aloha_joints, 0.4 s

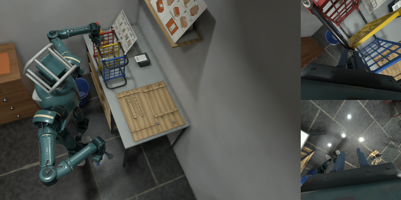R joints 116 70 -118 125 -95 94 -118, 367 -345 366, 3 -27 -96, -16 -95 26, 36. L joints 97 136 -90 110 83 -91 44, 113 630 356, 4 11 -99, 94 -35 0, 20. Torso joints 502. Base. Camera 537 -702 1854, 6 51 -86, 98 13 14
[1.685, 2.367, -1.573, 1.922, 1.440, -1.585, 0.765, 0.18, 2.033, 1.218, -2.060, 2.181, -1.658, 1.638, -2.066, 0.33, 0.502, 0.000, 0.000, 0.000]

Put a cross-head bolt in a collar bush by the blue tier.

[1.677, 2.359, -1.522, 1.924, 1.467, -1.626, 0.771, 0.18, 2.036, 1.219, -2.058, 2.180, -1.655, 1.641, -2.068, 0.33, 0.500, 0.000, 0.000, 0.000]
